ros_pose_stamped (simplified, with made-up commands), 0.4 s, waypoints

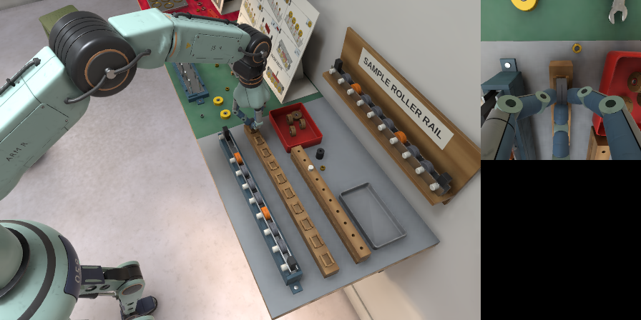R 611 187 71, 0 0 -100, 85 -52 0, 9, tips 0 -13 146, 12 8 146, -9 6 145. Base. Camera 363 -402 778, 19 55 -81, 92 -39 -5
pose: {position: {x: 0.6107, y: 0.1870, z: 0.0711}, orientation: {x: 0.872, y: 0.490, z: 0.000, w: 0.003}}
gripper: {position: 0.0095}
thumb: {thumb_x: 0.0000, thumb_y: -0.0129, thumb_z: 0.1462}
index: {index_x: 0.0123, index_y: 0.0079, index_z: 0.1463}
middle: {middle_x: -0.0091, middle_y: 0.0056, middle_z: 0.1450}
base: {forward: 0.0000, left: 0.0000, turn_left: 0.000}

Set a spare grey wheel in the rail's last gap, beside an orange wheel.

pose: {position: {x: 0.6107, y: 0.1869, z: 0.0934}, orientation: {x: 0.872, y: 0.490, z: 0.000, w: 0.002}}
gripper: {position: 0.0000}
thumb: {thumb_x: 0.0000, thumb_y: -0.0069, thumb_z: 0.1435}
index: {index_x: 0.0064, index_y: 0.0009, index_z: 0.1423}
middle: {middle_x: -0.0071, middle_y: 0.0046, middle_z: 0.1440}
